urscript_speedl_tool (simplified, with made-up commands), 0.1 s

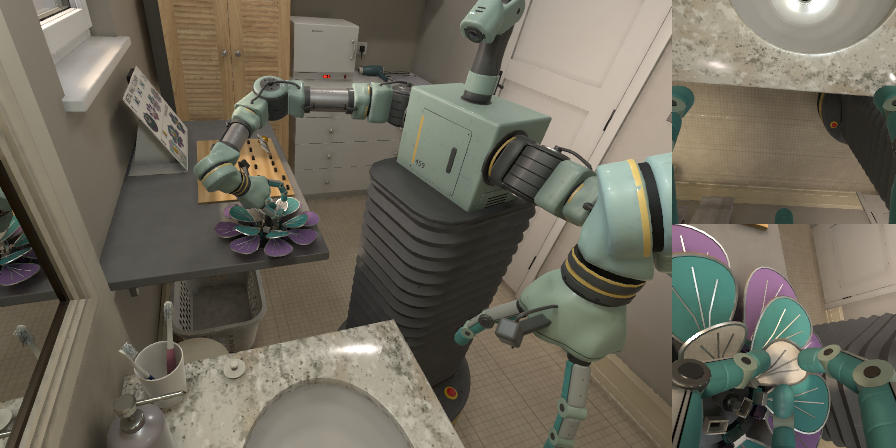R -113 555 856, 53 66 53, 84 -37 -39, 26, tips 0 -21 145, 19 10 146, -18 10 146. L 263 369 242, 0 100 0, -79 0 61, 142, tips 0 82 147, 71 -41 147, -71 -41 147. Base. Camera 645, 5 58 81, 100 -9 0

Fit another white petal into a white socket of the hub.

right: speedl(in_tool([-0.017, -0.007, 0.012, 0.00, 0.00, 0.00]), a=5)
right: rq_move(235)
right: set_thumb([0.000, 0.000, 0.000])
right: set_index([0.000, 0.000, 0.000])
right: set_middle([0.000, 0.000, 0.000])
left: speedl(in_tool([0.000, 0.000, 0.000, 0.00, 0.00, 0.00]), a=5)
left: rq_move(0)
left: set_thumb([0.000, 0.000, 0.000])
left: set_index([0.000, 0.000, 0.000])
left: set_middle([0.000, 0.000, 0.000])
set_base([0.000, 0.000, 0.00])
